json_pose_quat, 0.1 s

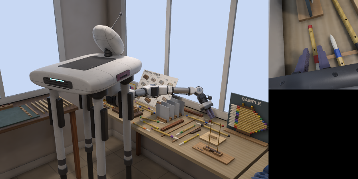R 734 -550 829, -23 -61 -76, -94 35 0, 21. Base. Camera -1072 -857 1665, 83 45 -33, 48 -88 -1
{"arm": {"position": [0.734, -0.550, 0.829], "rotation": [0.284, 0.535, -0.771, 0.199], "gripper": 0.021}, "base": [0.000, 0.000, 0.000]}

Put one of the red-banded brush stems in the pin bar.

{"arm": {"position": [0.732, -0.555, 0.810], "rotation": [0.283, 0.535, -0.771, 0.199]}}
